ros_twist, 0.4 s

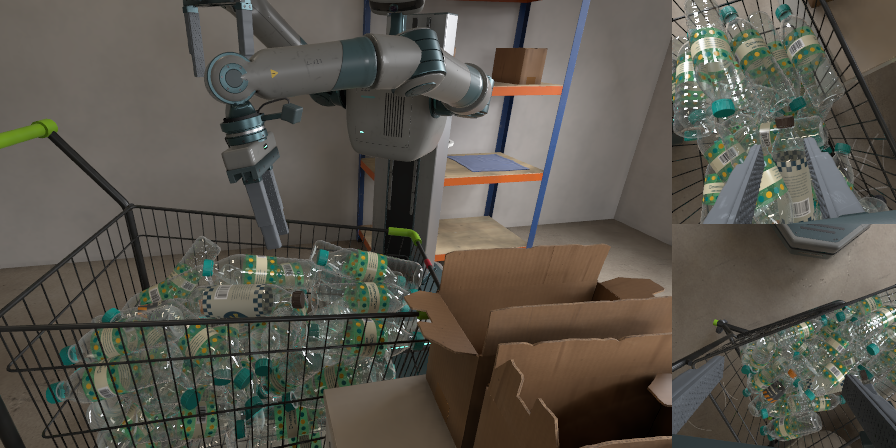R 646 -97 1052, 0 0 -100, 0 100 0, 128. L 765 135 801, -10 20 -98, 89 46 0, 44. Camera 1223 562 1096, -76 -51 -41, -56 83 1

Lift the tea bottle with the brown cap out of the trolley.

right_twist: {linear: {x: -0.003, y: 0.001, z: 0.002}, angular: {x: 0.00, y: 0.00, z: 0.00}}
right_gripper: {position: 0.128}
left_twist: {linear: {x: -0.004, y: 0.001, z: 0.002}, angular: {x: 0.00, y: 0.00, z: 0.00}}
left_gripper: {position: 0.044}
